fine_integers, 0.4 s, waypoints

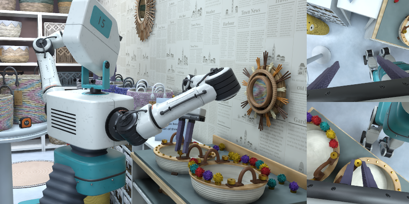R 304 -229 917, -26 -2 -97, -10 100 0, 24. L 327 296 1156, 0 0 -100, 0 -100 0, 128. Base. Camera -646 -1027 1274, 70 70 -14, 71 -70 2
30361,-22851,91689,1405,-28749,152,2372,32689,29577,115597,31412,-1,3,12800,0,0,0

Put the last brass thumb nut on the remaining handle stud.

30336,-22838,90639,1405,-28762,134,0,32682,29581,115597,31411,0,2,12800,-3,2,1
